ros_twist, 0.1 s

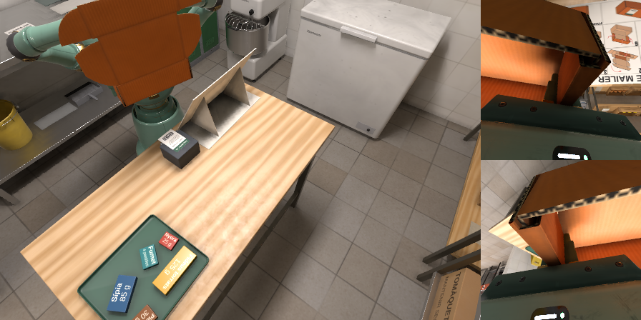R 577 -145 324, 37 1 -93, -13 99 -4, 13. L 542 104 329, 38 10 -92, -14 99 5, 13. Base. Camera 1406 -107 911, -52 27 -81, 47 88 0

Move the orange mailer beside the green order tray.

right_twist: {linear: {x: 0.000, y: 0.000, z: 0.000}, angular: {x: 0.00, y: 0.00, z: 0.00}}
right_gripper: {position: 0.008}
left_twist: {linear: {x: 0.000, y: 0.000, z: 0.000}, angular: {x: 0.00, y: 0.00, z: 0.00}}
left_gripper: {position: 0.009}
cmd_vel: {linear: {x: 0.100, y: -0.286}, angular: {z: 0.27}}
